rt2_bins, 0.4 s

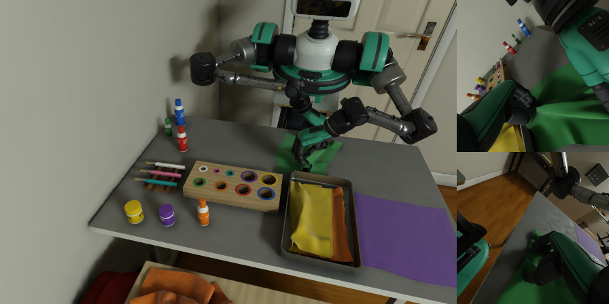R 313 61 16, 0 -1 -100, -2 100 -1, 49, tips 15 18 125, 20 76 125, 4 88 125, -13 88 122, -27 87 110. L 478 43 50, 0 0 -100, -2 100 0, 0, tips 12 -48 121, 20 -55 126, 4 -57 126, -13 -49 121, -28 -51 110. Base. Camera 1244 30 630, -75 -24 -61, -32 95 1

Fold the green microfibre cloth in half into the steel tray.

0 129 128 134 127 128 124 252 128 127 127 128 119 126 128 115 126 128 113 128 129 113 129 128 128 128 128 128 128 255 128 128 128 128 128 128 128 128 128 128 128 128 128 128 128 128 128 128
